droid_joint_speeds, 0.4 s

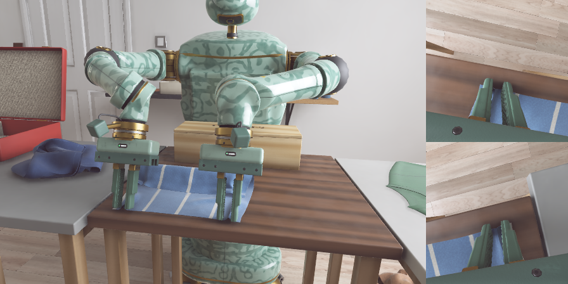R joints 110 20 -104 68 -120 78 -150, 716 -135 16, 32 0 -95, -1 -100 0, 14. L joints 107 9 -99 58 103 -82 75, 720 67 15, 31 -1 -95, -1 -100 1, 14. Torso joints 152. Base. Camera 1188 120 272, -95 -17 -26, -18 98 2

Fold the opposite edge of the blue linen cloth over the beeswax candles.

[0.00, -0.02, 0.00, -0.02, 0.00, 0.00, 0.00, 0.94, 0.00, -0.03, 0.00, -0.03, 0.00, -0.02, 0.01, 1.00, 0.000, 0.000, 0.000, 0.000]
